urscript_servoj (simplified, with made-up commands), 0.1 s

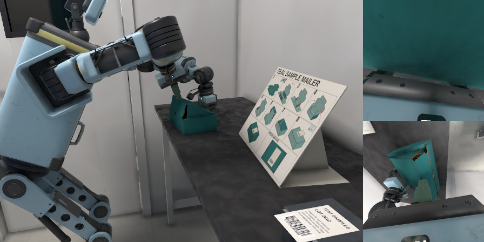R joints 140 30 -104 119 -96 65 3, 476 -48 983, 35 22 -91, -94 7 -34, 0. L joints 120 0 -108 52 -82 72 52, 636 9 845, 11 -2 -99, -1 100 -2, 104. Torso joints 387. Base. Camera 169 -1158 1235, 26 92 -30, 96 -29 -5
right: servoj([2.4428, 0.5286, -1.8070, 2.0778, -1.6687, 1.1385, 0.0576])
right: rq_move(255)
left: servoj([2.0899, 0.0062, -1.8855, 0.9154, -1.4324, 1.2563, 0.9090])
left: rq_move(15)
set_torso([0.387])
set_base([0.000, 0.000, 0.0000])

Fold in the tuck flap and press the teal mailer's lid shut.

right: servoj([2.4231, 0.5143, -1.8182, 2.0200, -1.7035, 1.1246, 0.0303])
left: servoj([2.0848, 0.0076, -1.8957, 0.9263, -1.4476, 1.2383, 0.9233])
set_base([0.000, 0.000, 0.0001])
